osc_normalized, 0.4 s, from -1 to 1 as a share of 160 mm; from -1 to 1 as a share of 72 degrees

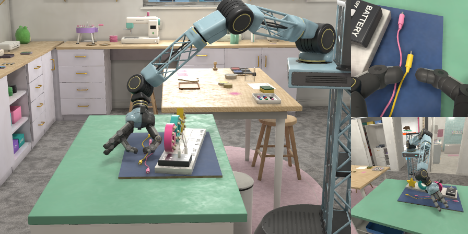R 712 627 846, -15 62 -77, 95 29 6, 18, tips 0 -22 158, 30 125 157, 0 19 160, -30 125 157. Camera 237 2385 1445, 18 -95 -25, -98 -19 -1

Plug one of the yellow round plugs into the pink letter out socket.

[-0.016, 0.084, -0.144, 0.000, 0.000, 0.000, 0.77, 0.000, 0.000, 0.000, 0.000, 0.000, 0.000, 0.000, 0.000, 0.000, 0.000, 0.000, 0.000]
